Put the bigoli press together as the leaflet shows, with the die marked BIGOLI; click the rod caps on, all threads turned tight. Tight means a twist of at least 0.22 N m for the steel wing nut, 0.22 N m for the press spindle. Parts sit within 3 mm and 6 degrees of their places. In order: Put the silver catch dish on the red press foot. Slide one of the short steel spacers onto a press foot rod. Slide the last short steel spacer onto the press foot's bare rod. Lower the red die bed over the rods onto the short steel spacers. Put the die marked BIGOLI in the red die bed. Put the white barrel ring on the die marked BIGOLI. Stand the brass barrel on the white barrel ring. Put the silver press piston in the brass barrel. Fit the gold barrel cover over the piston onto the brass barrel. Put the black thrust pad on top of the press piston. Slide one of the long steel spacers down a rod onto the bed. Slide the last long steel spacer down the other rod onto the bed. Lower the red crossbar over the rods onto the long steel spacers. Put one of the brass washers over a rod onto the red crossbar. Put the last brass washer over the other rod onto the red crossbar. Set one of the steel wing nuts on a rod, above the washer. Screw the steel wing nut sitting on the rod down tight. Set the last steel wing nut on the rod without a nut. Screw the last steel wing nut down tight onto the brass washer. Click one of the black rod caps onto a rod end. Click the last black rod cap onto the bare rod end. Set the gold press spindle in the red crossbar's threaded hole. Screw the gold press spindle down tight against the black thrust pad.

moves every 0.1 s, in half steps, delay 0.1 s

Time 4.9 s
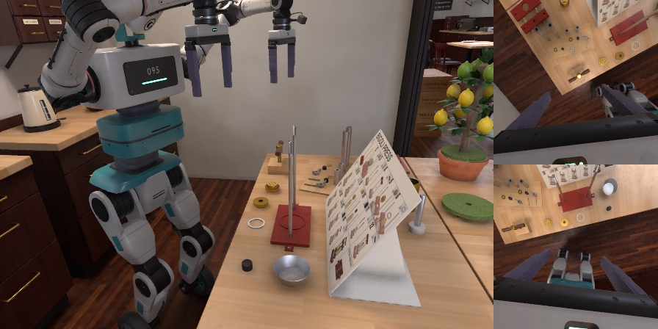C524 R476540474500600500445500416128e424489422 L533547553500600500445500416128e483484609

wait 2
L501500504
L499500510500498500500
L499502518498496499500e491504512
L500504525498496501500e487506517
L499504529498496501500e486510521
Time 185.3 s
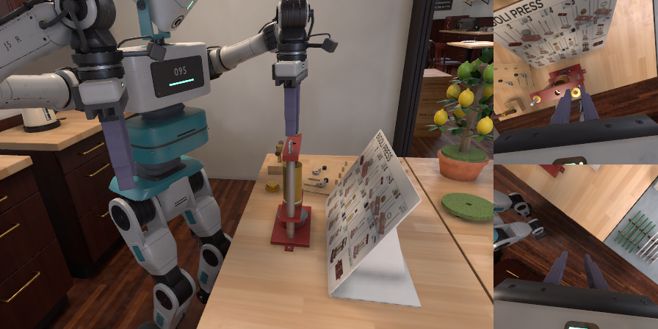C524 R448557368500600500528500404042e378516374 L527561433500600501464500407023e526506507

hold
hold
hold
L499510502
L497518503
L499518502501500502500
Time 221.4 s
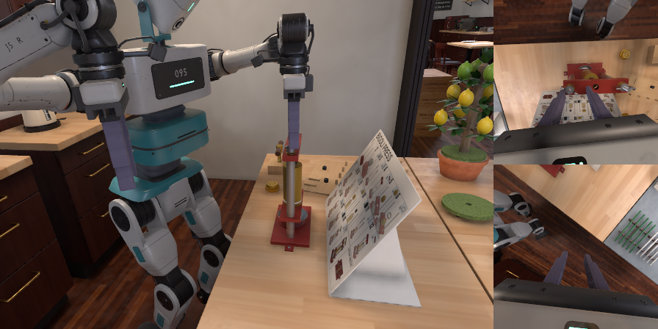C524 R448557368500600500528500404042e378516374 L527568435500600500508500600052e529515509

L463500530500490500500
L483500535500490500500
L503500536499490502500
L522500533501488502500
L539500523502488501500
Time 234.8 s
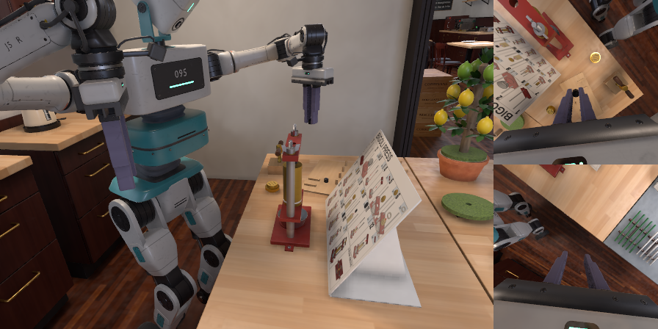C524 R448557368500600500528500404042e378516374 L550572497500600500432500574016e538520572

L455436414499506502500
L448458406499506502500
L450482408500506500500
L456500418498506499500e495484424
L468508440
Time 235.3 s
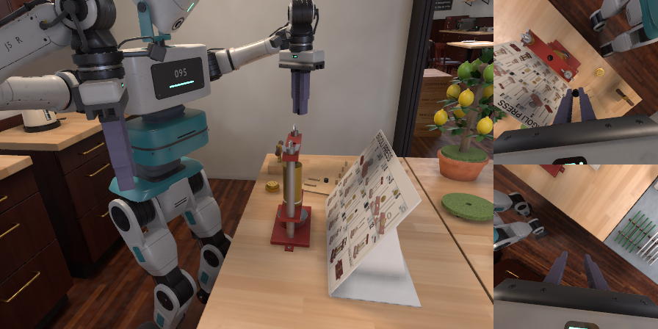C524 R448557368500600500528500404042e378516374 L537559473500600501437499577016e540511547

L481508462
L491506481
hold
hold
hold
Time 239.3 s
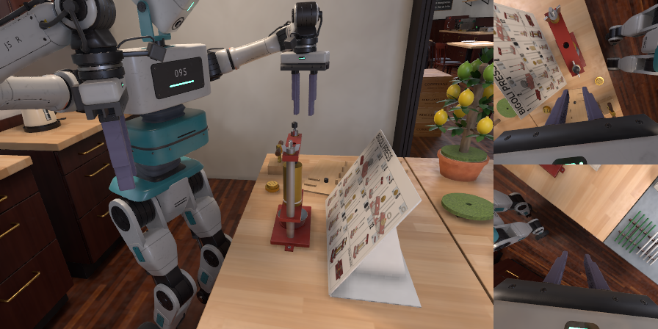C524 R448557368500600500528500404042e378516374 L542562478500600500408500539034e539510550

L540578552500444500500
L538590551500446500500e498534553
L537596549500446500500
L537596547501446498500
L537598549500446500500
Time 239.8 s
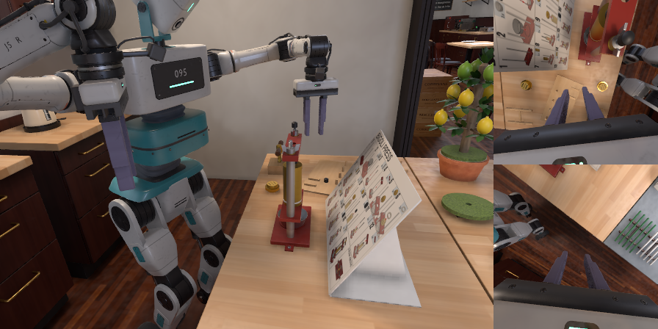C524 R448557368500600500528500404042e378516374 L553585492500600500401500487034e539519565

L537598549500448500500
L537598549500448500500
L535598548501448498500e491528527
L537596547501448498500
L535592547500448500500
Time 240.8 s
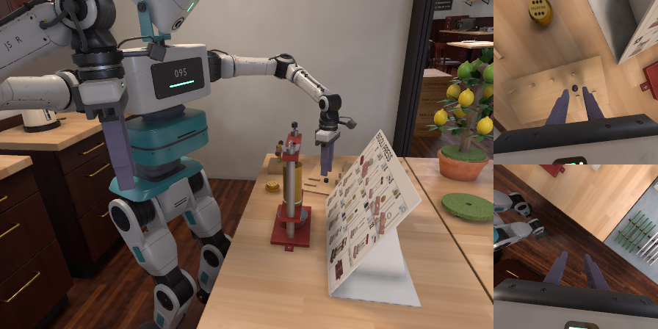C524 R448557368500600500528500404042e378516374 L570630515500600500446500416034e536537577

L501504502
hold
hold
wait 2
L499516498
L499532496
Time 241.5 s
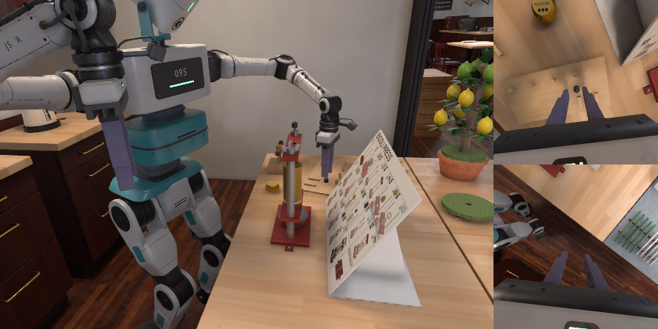C524 R448557368500600500528500404042e378516374 L571631516500600500448500415034e536538577

L501534498
L500524500
L500512500
hold
L500500500
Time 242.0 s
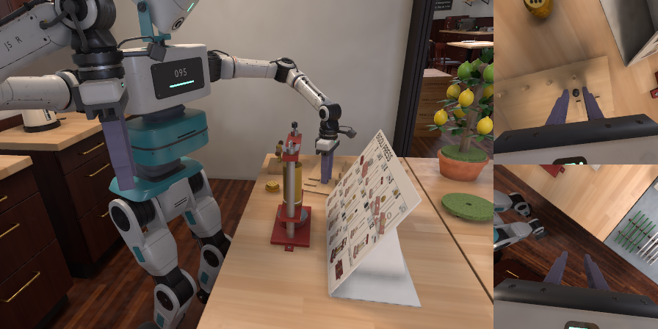C524 R448557368500600500528500404042e378516374 L570638515500600500447500415034e537541575

L500500500501500498466
hold
L500500500
hold
hold
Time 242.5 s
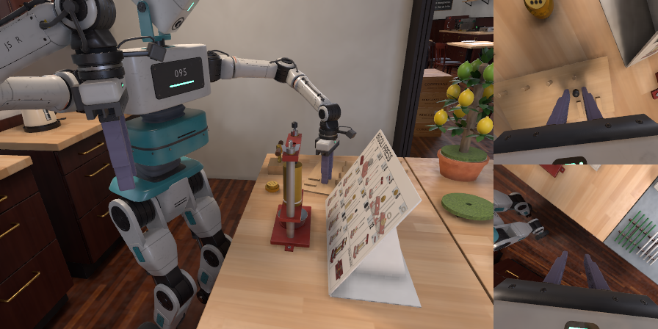C524 R448557368500600500528500404042e378516374 L570638515500600500447501415020e537541575

hold
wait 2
L499478498e501484502
L496454493
L484428473
L475414454499500502500
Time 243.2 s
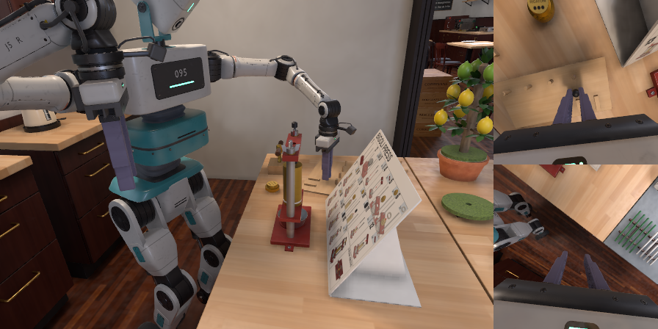C524 R448557368500600500528500404042e378516374 L570633514501600500448501415016e537538576

L470406440
L465404437
Re500500500 L465404437e512462462
L465404437e511456457
L467404437
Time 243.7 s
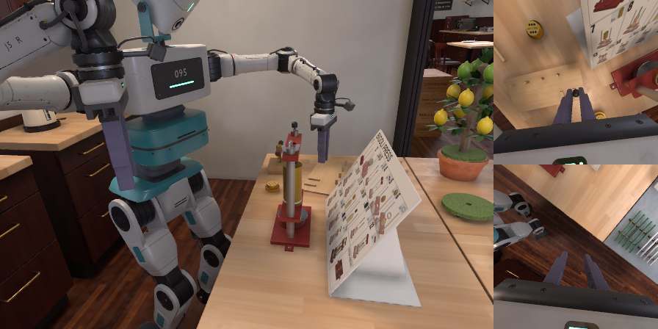C524 R448557368500600500528500404042e378516374 L562608499501600500448500415016e539530570

L467404436
L465404435
L465406435
L464414433
L461422430e494454428
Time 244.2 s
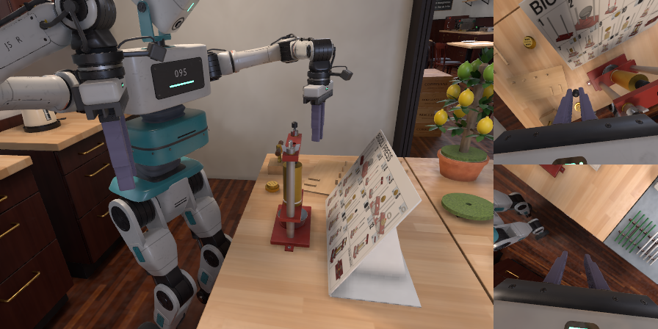C524 R448557368500600500528500404042e378516374 L553581482500600500448500415016e541519556

L460434425
L458446423
L456458416
L452464409
L447466401
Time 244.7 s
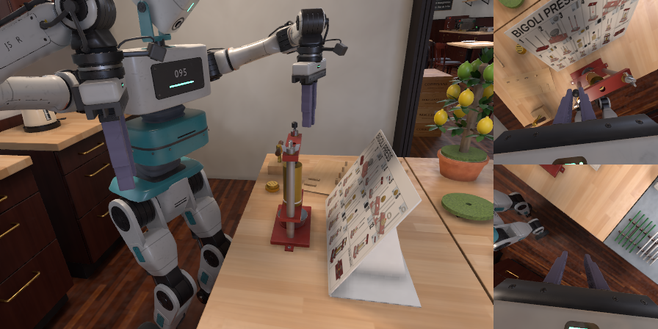C524 R448557368500600500528500404042e378516374 L541564461500600500448500415016e538509534

L448470399e456476401
L450480406e452480409
L457492418
L473510447
L486522474
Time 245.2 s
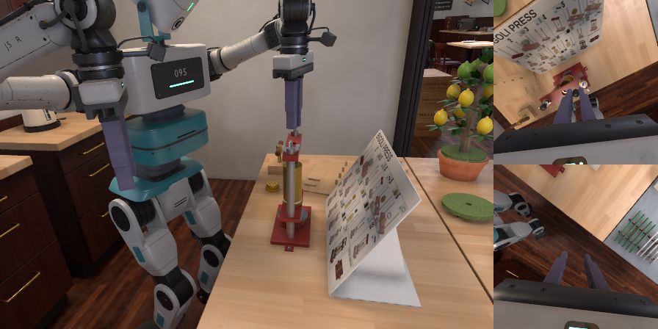C524 R448557368500600500528500404042e378516374 L528558435500600501448501415016e526505508

L496516491
hold
hold
L501510498
L502518499
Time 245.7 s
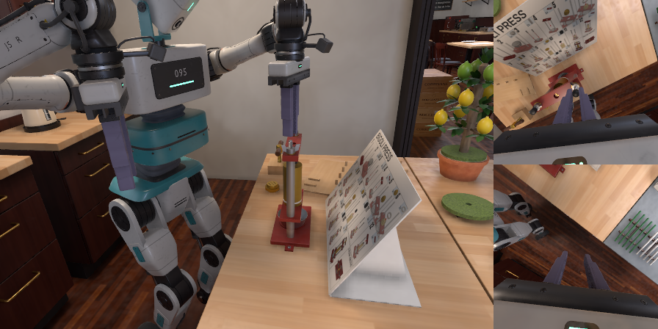C524 R448557368500600500528500404042e378516374 L526561432500600500448500415016e525507506

L502518501
L500512500
L500510500
L500510500
L500514500
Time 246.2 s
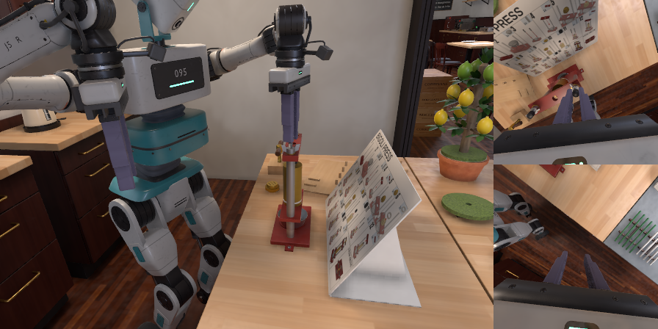C524 R448557368500600500528500404042e378516374 L526564431500600500448500415016e526509506

L500516500
L500516500
L500518500502500501500
L500520500502500501500
hold
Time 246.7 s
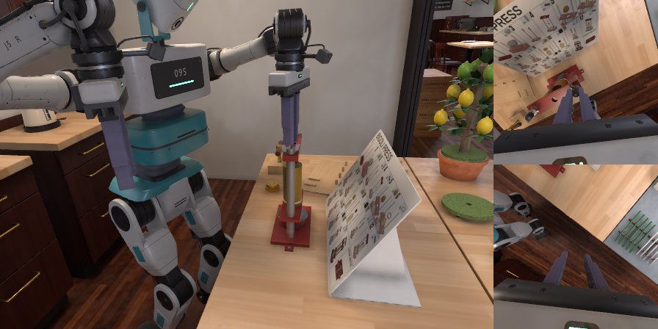C524 R448557368500600500528500404042e378516374 L526566432500600500448500415016e526509506

L500514500
L500508500
L500502500
L500498500
L500496500
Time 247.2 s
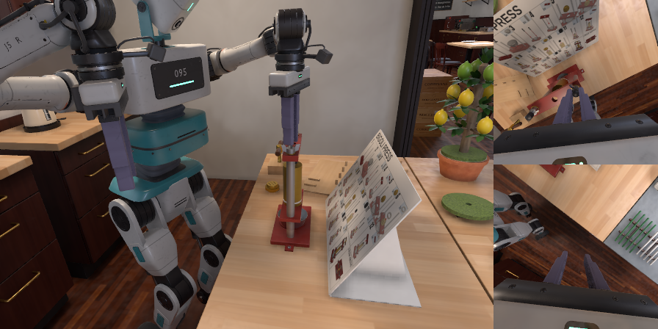C524 R448557368500600500528500404042e378516374 L526566432500600500448500415016e526509506

hold
hold
L500496500500500500515
hold
hold
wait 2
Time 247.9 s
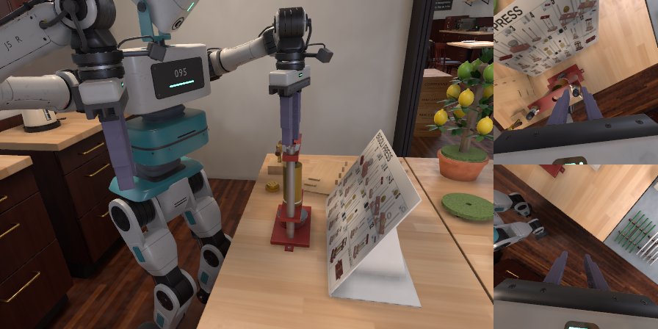C524 R448557368500600500528500404042e378516374 L526565431500600500448500415031e526509506

hold
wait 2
L501488504500502500500
L501474511500504500500
L504470530500512500500e510478525
L508474550500520500500
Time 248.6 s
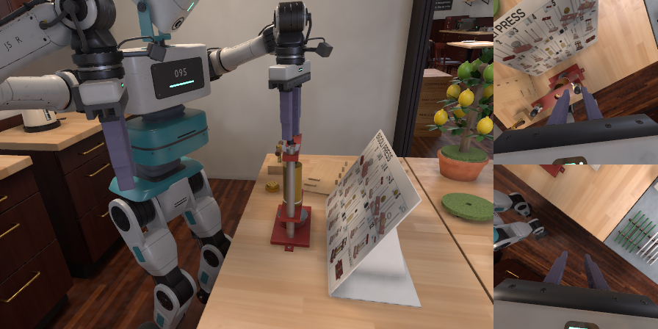C524 R448557368500600500528500404042e378516374 L526562433500600500445500416031e526508506

L513474576500530500500
L516476597500538500500
L518482610502542501500
L517492614502544501500e532506606
L516512610501544502500e526516604
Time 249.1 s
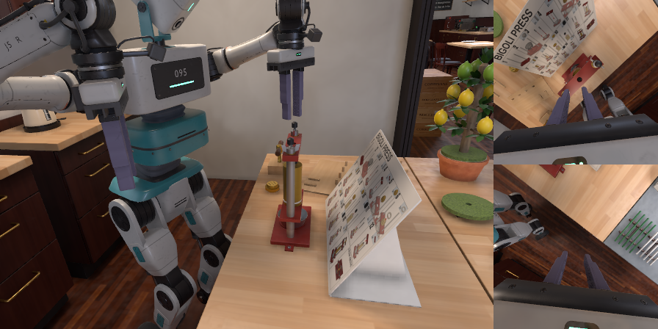C524 R448557368500600500528500404042e378516374 L530556457501600500421501438031e535506528

L516534605501542502500e521528601
L516558595504538501500
L514574587504534501500
L512582580502532501500
L513586578502530501500
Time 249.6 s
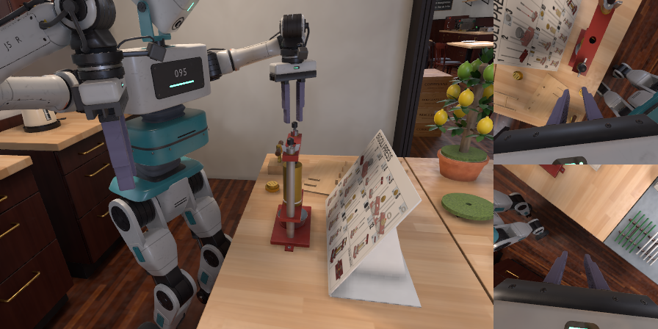C524 R448557368500600500528500404042e378516374 L534569484501600500404501470031e540514555

L513588576502530501500
L512588571502530501500
L509582560500524500500
L506574547500518500500e482526551
L505556528500510500500e489514526
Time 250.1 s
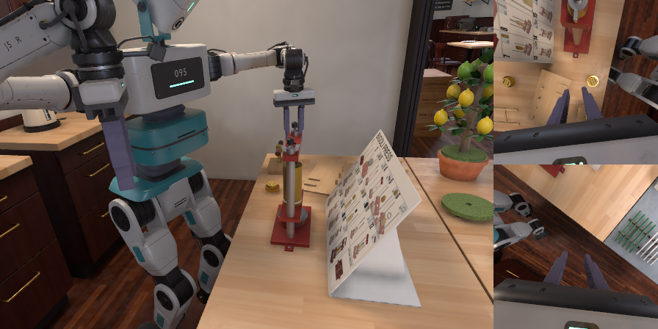C524 R448557368500600500528500404042e378516374 L537593502500600500400500496031e537527576

L503536513500504500500
L501518504
hold
L500500500
hold
B500500501
B495500511
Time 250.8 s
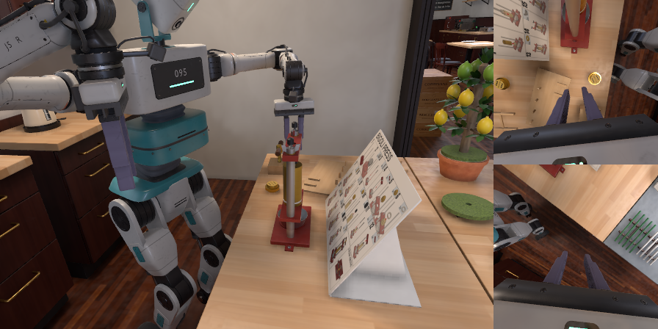C524 R448557368500600500528500404042e378516374 L538600505500600500400500499031e535530580

B487500528
R499498502 L499498504500500500500 B481499542
B479499545
R502500501 B483499537
B491500519
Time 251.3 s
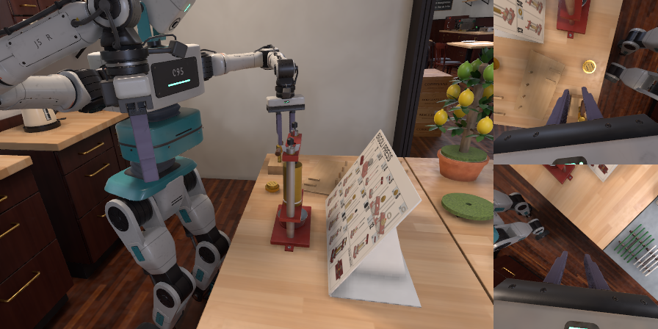C524 R457557375500600500538500408042e387516374 L531600522500600500401500489031e520529596

R501502498
R499502498 L503502497
hold
hold
hold
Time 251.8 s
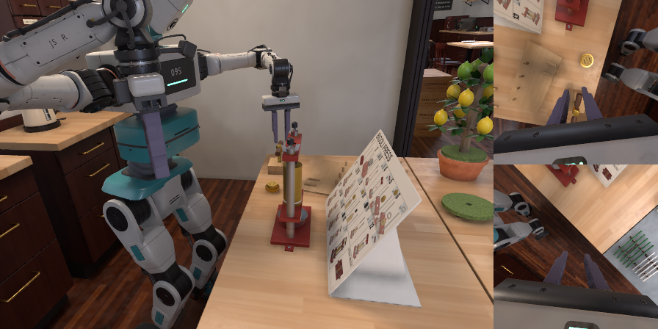C524 R459557378500600500541500409042e389516374 L529600526500600500401500485031e515530600

hold
L500506516500506500511
L500512537500514500500
L500522562500524500500
L500530579500532500500
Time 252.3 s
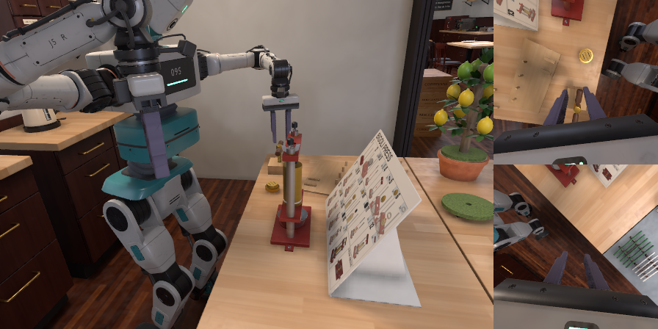C524 R459557378500600500541500409042e389516374 L529602532501600500400501493042e513530604

L500530579500532500500
L498524570500528500500
L499516549502520501500
L500510531502514501500
L500506516
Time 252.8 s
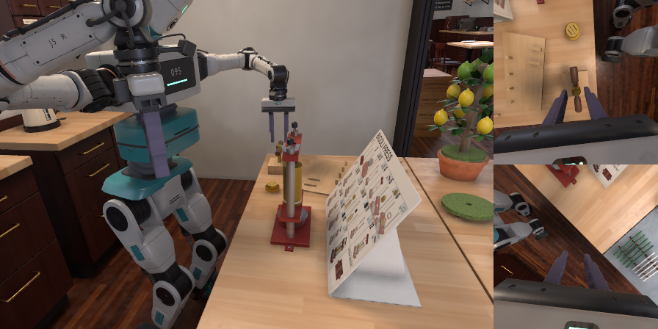C524 R459557378500600500541500409042e389516374 L529608549500600500402500518042e500532618

hold
L500500500
hold
L501502498
L501514498
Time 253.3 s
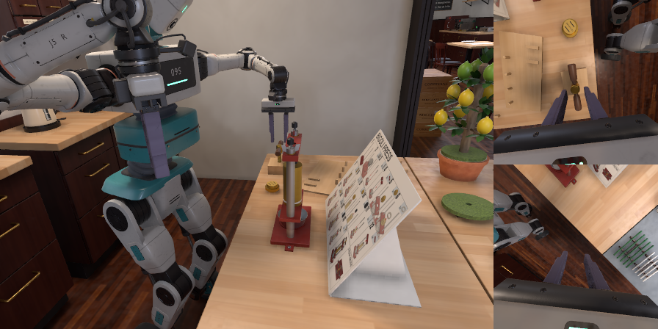C524 R459557378500600500541500409042e389516374 L528609551500600500402500519042e499532619

L502528499
L502540499
L500542500
L500532500
L500522500
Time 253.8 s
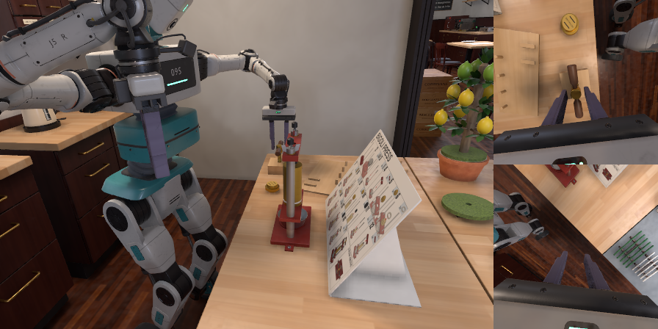C524 R459557378500600500541500409042e389516374 L529617550500600500402500519042e500533618

hold
hold
L501500498
L501500498500500500460
L500500500500500500460
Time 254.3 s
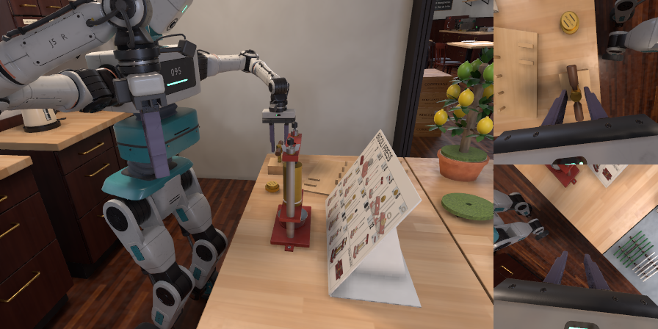C524 R459557378500600500541500409042e389516374 L529619550500600500402500519042e500534618

L500500500500500500460
hold
L500500500500500500474
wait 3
L500488500
L500476500
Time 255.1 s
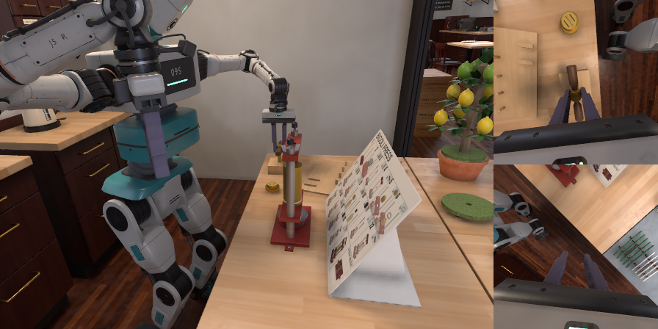C524 R459557378500600500541500409042e389516374 L529619550500600500402500519025e500534617

L500466500
L500464500
L501464498
L501464498
L501454490
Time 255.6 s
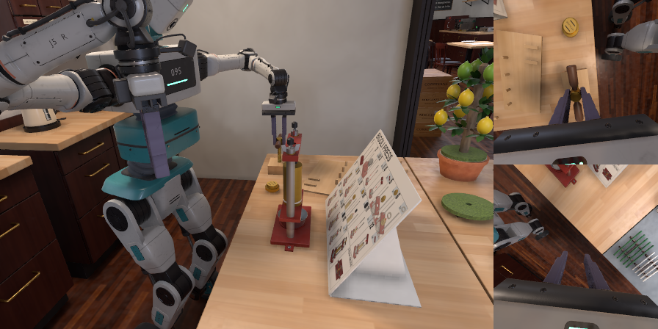C524 R459557378500600500541500409042e389516374 L529610550500600500402500519025e499533618

L500444475
Re500500500 L499432448e538480467
L500424423
L503418412
L501418409
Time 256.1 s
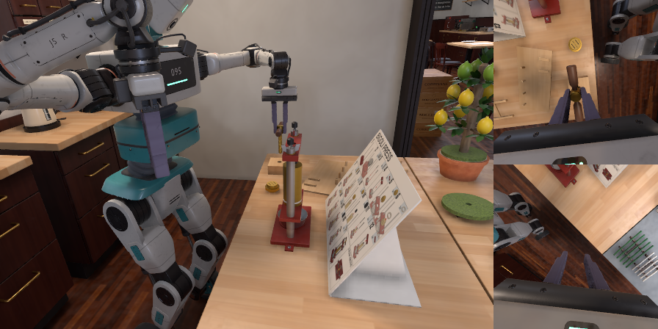C524 R459557378500600500541500409042e389516374 L529593537500600501402500519025e507529611

L501418409
L501418409e545460417
L501418409e536452412
L501418411
L501418411498500499500
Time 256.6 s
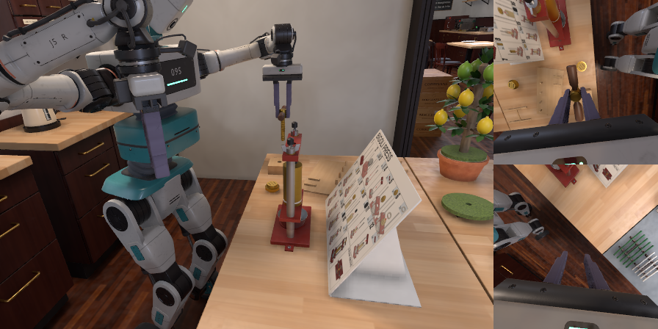C524 R459557378500600500541500409042e389516374 L529570513500600501402500519025e521518588

L501416409e510446407
L499418409e497432408
L499418411e487430408
L500422407e477434407
L503428403e470442401
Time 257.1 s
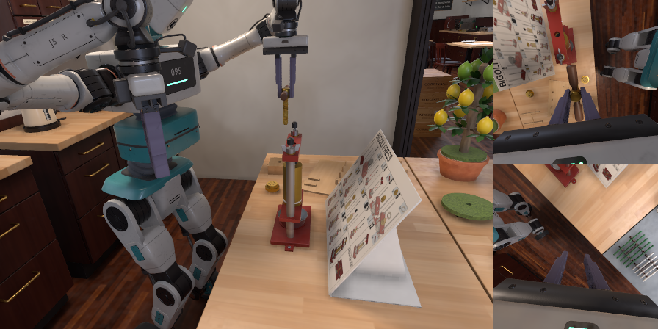C524 R459557378500600500541500409042e389516374 L529548488499600501402499519025e522503562

L503446403e469462397
L500468405e469482399
L501492411e471498407
L503510418499498498500e471508416
L504530422e471518420
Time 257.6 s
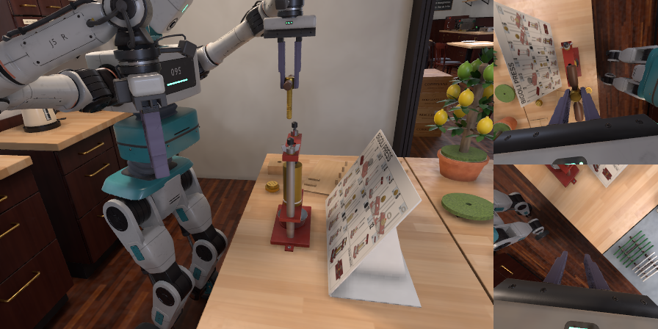C524 R459557378500600500541500409042e389516374 L529538462499600500402499519025e514494534

L503542426e472526426
L501542449e484524452
L502536476e498518483
L503520495
hold
